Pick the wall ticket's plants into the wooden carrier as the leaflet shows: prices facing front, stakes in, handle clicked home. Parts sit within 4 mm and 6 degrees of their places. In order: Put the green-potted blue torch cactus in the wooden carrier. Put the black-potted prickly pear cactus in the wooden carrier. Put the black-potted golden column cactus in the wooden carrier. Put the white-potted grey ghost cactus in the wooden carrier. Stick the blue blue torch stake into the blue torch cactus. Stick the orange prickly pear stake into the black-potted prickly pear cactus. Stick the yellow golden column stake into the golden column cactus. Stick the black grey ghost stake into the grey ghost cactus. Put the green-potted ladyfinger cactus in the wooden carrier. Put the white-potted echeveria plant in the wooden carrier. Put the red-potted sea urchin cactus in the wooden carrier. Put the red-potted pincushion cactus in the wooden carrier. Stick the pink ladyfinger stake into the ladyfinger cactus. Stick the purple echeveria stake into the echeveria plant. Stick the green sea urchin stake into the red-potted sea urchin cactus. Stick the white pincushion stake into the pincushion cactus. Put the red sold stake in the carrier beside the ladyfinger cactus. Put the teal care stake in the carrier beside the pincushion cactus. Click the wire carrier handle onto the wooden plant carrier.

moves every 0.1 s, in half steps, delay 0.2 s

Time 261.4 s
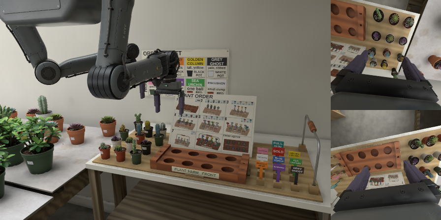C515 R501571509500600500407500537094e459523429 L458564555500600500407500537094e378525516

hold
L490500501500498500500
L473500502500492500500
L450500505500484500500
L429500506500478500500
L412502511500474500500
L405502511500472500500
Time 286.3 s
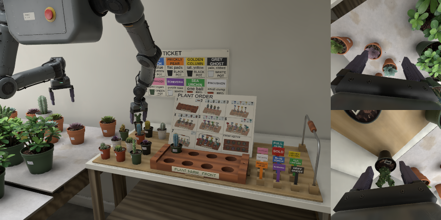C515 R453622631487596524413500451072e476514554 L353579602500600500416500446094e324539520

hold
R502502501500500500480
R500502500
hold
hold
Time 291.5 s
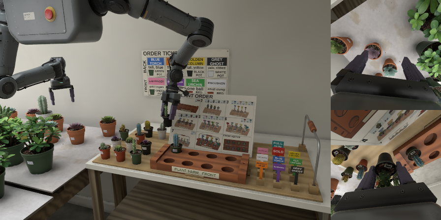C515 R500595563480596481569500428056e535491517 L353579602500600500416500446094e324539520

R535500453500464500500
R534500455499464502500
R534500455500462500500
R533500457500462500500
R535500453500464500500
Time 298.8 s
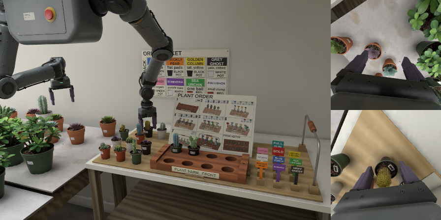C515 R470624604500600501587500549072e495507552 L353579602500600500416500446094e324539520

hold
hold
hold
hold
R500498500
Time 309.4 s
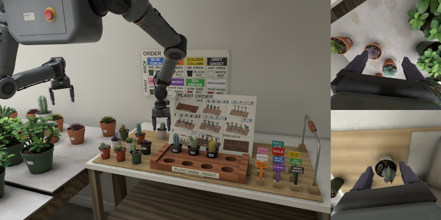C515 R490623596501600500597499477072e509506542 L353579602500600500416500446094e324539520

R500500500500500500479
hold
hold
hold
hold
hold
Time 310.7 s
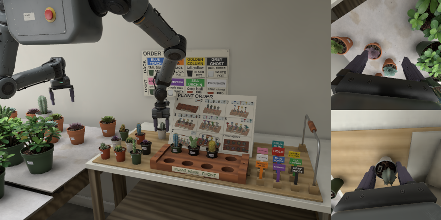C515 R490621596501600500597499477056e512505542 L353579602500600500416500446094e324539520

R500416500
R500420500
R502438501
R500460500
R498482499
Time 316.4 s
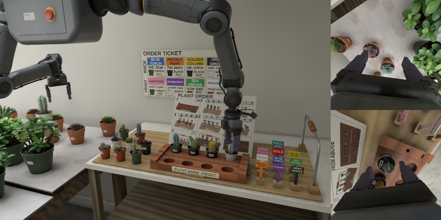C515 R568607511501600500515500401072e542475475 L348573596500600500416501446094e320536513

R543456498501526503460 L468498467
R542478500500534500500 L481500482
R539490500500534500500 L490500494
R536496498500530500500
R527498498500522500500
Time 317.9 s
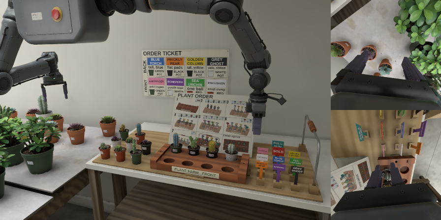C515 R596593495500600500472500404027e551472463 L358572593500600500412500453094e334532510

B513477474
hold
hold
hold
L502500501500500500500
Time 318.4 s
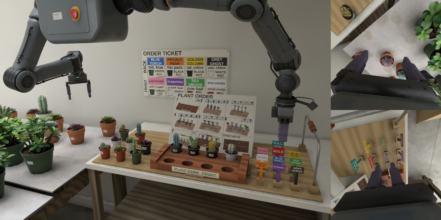C515 R606593480500600500464500407027e559472452 L378572598500600500408500461094e346532517

hold
hold
hold
hold
R500510500
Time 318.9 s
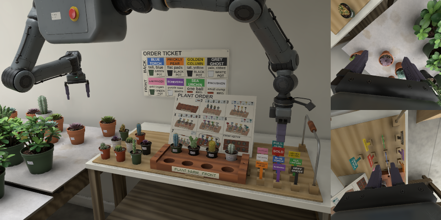C515 R606593480500600500464500407027e559472452 L377572598500600500408500461094e345532517

R500522500
R499534497
R501540498500502500500
R501534498
R500522500
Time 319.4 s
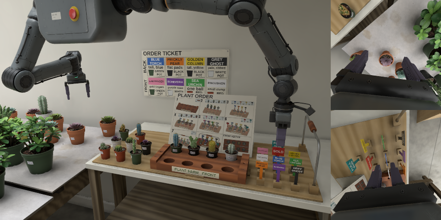C515 R606598480500600500464500407027e559474454 L377572598500600500408500461094e346532518

R500510500
R500504500
hold
hold
hold
hold
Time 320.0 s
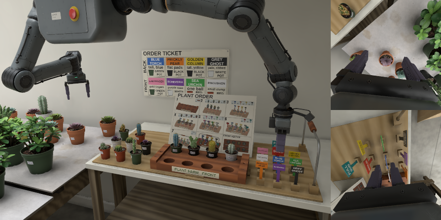C515 R606603480500600500463500407027e559478457 L377572598500600500408500461094e346532518

hold
hold
R499500502
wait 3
R500512500
R499524497
R498530499
R500530500
R500526500
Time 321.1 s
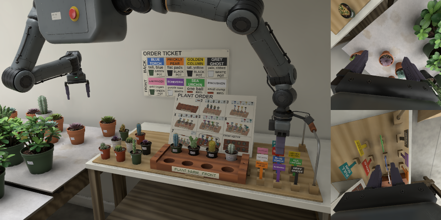C515 R606607480500600500463500407027e559482459 L377572598500600500408500461094e346532518

R498522499
R500512500
hold
hold
R500500500500500500473
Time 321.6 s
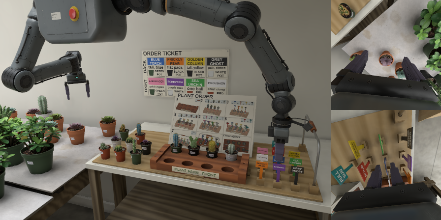C515 R606612480500600500463500407027e559485462 L377572598500600500408500461094e346532518

hold
hold
hold
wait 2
R500496500
R500482500
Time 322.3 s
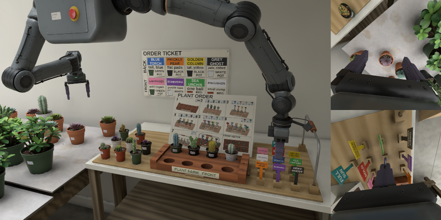C515 R606612480500600500463500407001e559485462 L377572598500600500408500461094e346532518

R501464498
R503444499
R502426501
R500410500
R497402501
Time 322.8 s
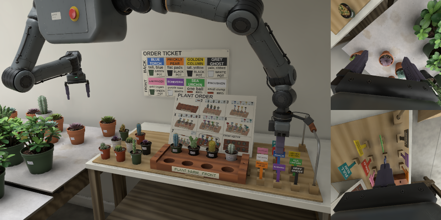C515 R606604480500600500463500407001e559479457 L377572598500600500408500461094e346532517

R483406511
R463418524
R438450538
R419480550
R408496555
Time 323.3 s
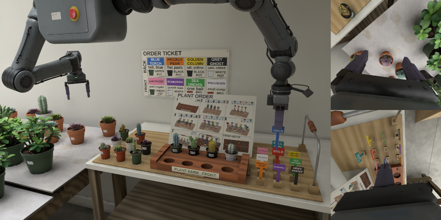C515 R602579482501600500463500407001e557463445 L377572598500600500408500461094e346532518

R408500555
R410502556
R409502557
R409502557
R410500556
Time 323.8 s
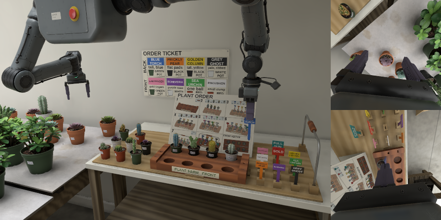C515 R578576497501600500463500407001e556461443 L377572598500600500408500461094e346532518

R410500556
R410500556
R410500556e516532547
R410500556e517534556
R412500556e514540570
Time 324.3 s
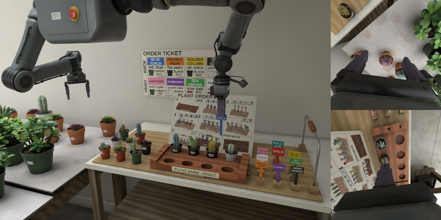C515 R553576513501600500463500407001e559468450 L377572598500600500408500461094e345532518

R408502555e509550576
R410500556e505552581
R411502554e500552590
R413512554e494550599
R417526550e489542601
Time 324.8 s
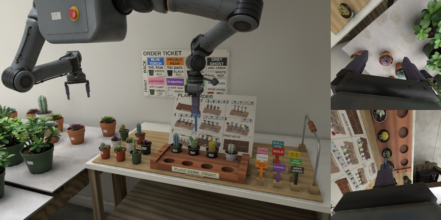C515 R525576530500600500463500407001e562483474 L377572598500600500408500461094e345532518

R443552532e485536572
R472572511
R490564498
R497544497
R500522500
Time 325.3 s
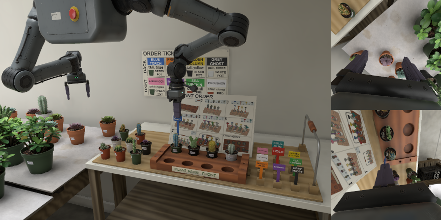C515 R510589538500600500463500407001e558494490 L377572598500600500408500461094e345532518

hold
hold
hold
R501502498
R501506498
R501510498500502500500
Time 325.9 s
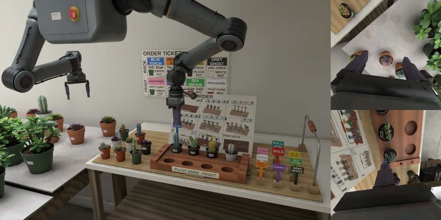C515 R510593538500600500463500407001e558495490 L377572598500600500408500461094e345532518

R500512500
R498512499
R498510499
R500510500
R501512498
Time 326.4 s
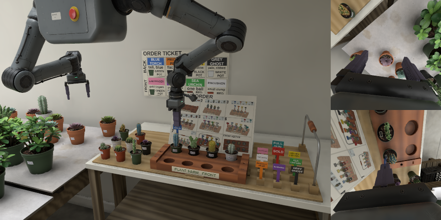C515 R510596538500600500462500407001e557496489 L377572598500600500408500461094e345532518

R501512498
R500512500
R499510502
R500510500
R502510501
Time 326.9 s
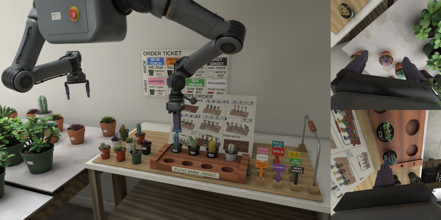C515 R510599538500600500462500407001e556498490 L377572598500600500408500461094e345532518

R500512500
R500512500
R500508500
R500504500
hold
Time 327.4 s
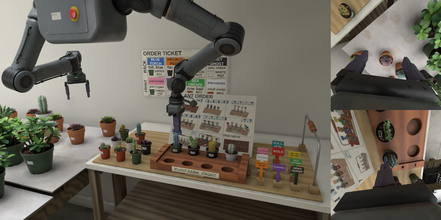C515 R510602538500600500462500407001e556499490 L377572598500600500408500461094e345532518

hold
R500500500500500500510
R500500500500500500508
hold
hold
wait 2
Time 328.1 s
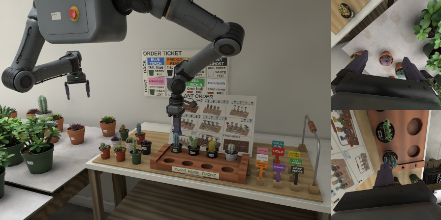C515 R510603538500600500462500407008e556499490 L377572598500600500408500461094e345532518

R500498500
R505486498
R512472490500500500518
R533472470
R555480451
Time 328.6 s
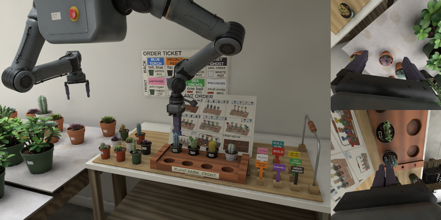C515 R510601538500600500462500407008e556498489 L377572598500600500408500461094e345532518

R569488438
R574496434
R575500432
R577500433
R577500433
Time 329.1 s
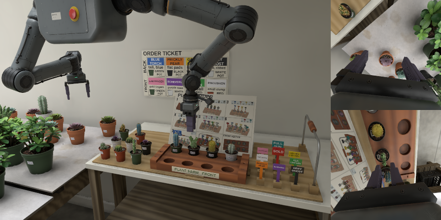C515 R529597521500600500462500407026e560485467 L377572598500600500408500461094e346532518

R577500433
R577500433
R577500433
R576500431
R577500433
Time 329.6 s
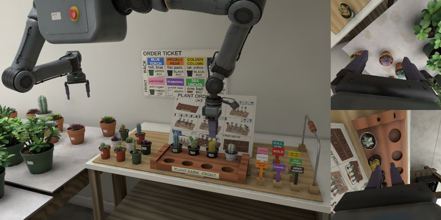C515 R551597502500600500462500407026e558472451 L377572598500600500408500461094e346532518

R577500433
R577500433500498500500
R577498433
R575500432
R571508437
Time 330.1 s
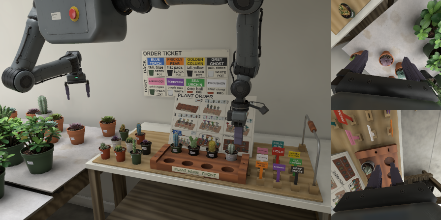C515 R570597485500600500463500407026e556466444 L377572598500600500408500461094e346532518

R562518444
R540526464
R519528484
R507520494
hold
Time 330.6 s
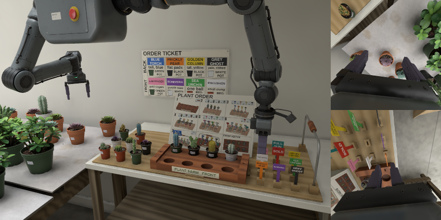C515 R586602471500600500463500407026e556468445 L377572598500600500408500461094e345532518

hold
hold
R500512500
R498526499
R498532499
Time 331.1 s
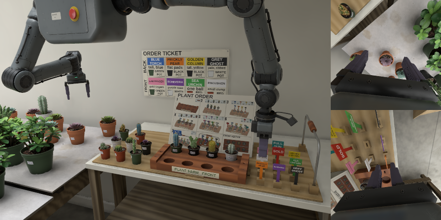C515 R586603470500600500463500407026e556468445 L377572598500600500408500461094e345532518

R499532502e507520522
R500530500
R501522503
R497514497
hold
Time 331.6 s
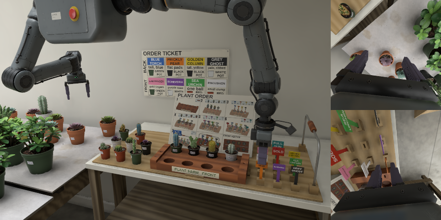C515 R586612471500600500463500407026e558475450 L377572598500600500408500461094e346532518

hold
R499500502500500500474
R500500500
hold
hold
hold
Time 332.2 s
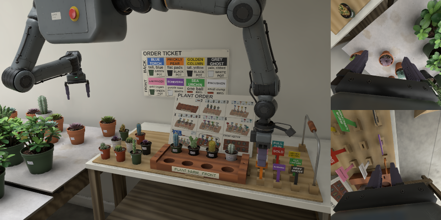C515 R585613470500600500463500407018e558475450 L377572598500600500408500461094e346532518

hold
R500496500
R500480500
R500462500
R501440498
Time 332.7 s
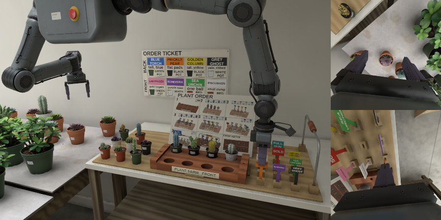C515 R585611471500600500463500407001e558474449 L377572598500600500408500461094e346532518

R500422500
R502406501
R499398504
R482406519
R463424541
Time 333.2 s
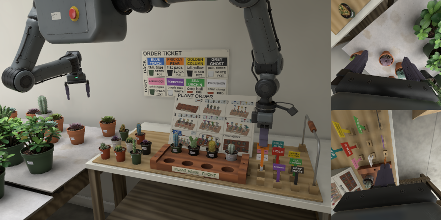C515 R586591470500600500463500407001e555462441 L377572598500600500408500461094e346532517

R443456564
R430484576
R424498582
R424502582
R425500583
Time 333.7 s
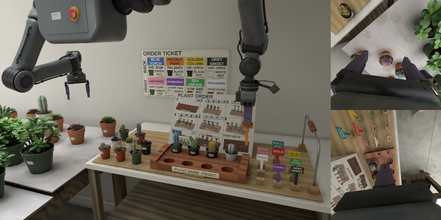C515 R570577487500600500463500407001e552456437 L377572598500600500408500461094e346532518

R425500583
R426500581
R426502581
R426500581
R426502581e523546580
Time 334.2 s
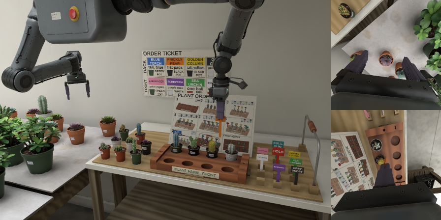C515 R549577510500600500463500407001e558467449 L377572598500600500408500461094e345532518

R426510581
R433520575
R449550549
R472574523
R489568506
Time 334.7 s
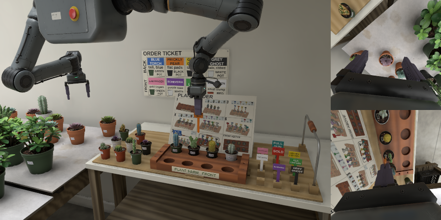C515 R532581529500600500463500407001e562478468 L377572598500600500408500461094e345532518

R498548499
R501524498
hold
hold
hold
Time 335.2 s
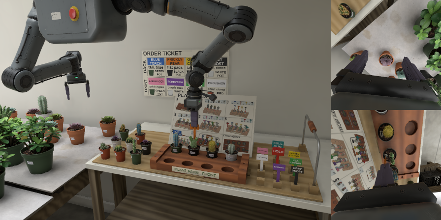C515 R529594531500600500463500407001e561487474 L377572598500600500408500461094e346532518

R500502500
R500506500
R501510498
R501512498500498500500
R501512498
R500510500
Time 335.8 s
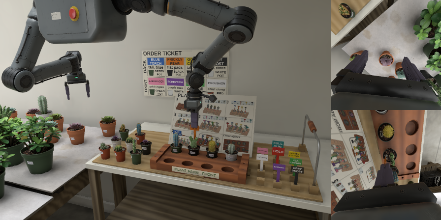C515 R530596531500600500463500407001e560488474 L377572598500600500408500461094e346532518

R500510500
R500512500
R500512500
R500510500
R500510500
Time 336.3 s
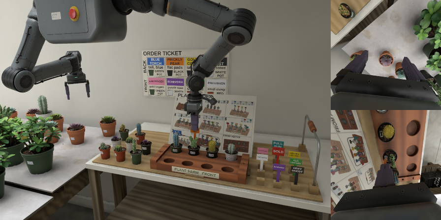C515 R530599530500600500464500407001e560489475 L377572598500600500408500461094e346532518

R500512500
R500512500
R500510500
R500510500
R500508500
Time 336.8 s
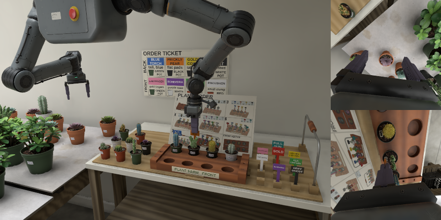C515 R530602530500600500464500407001e559491476 L377572598500600500408500461094e346532518

hold
R499502502
hold
R500500500
hold
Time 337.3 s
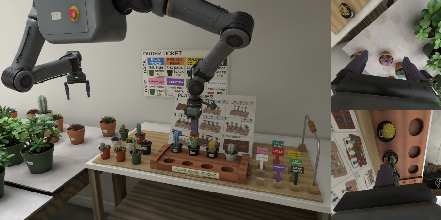C515 R530603530500600500464500407001e559492476 L377572598500600500408500461094e346532518

R500500500500500500510
R500500500500500500508
hold
hold
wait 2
R503492499
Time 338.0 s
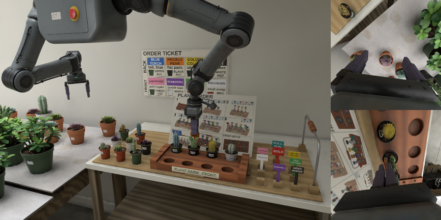C515 R530603530500600500464500407008e559491476 L377572598500600500408500461094e346532518

R508478497
R527470491500500500518
R554470478499500497500
R575476467
R590486462500500496500
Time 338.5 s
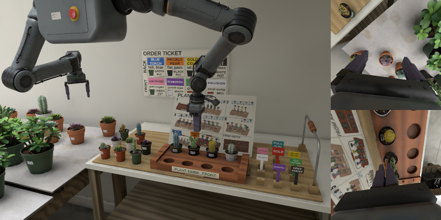C515 R536598528501600500464500407008e560487471 L377572598500600500408500461094e346532517

R595496459498500495500
R595500459498500495500
R594500461498502495500
R595500459498500495500
R595500459498500495500e501478485
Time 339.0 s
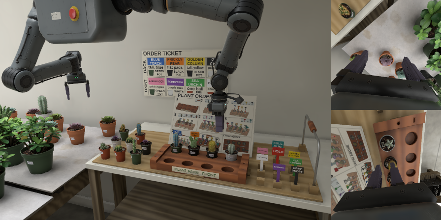C515 R562596517505600498463500407026e561479461 L377572598500600500408500461094e346532517

R597498460498500493500
R596498462498500493500
R595500459498500495500
R595500459498502495500
R595500459498502495500
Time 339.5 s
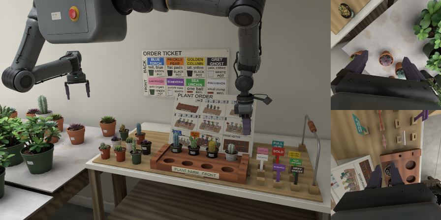C515 R588596506510599496464500407026e561475459 L377572598500600500408500461094e346532518

R592500460498500495500
R594500461498500493500
R592506462498500493500
R585514464
R566520472499500497500
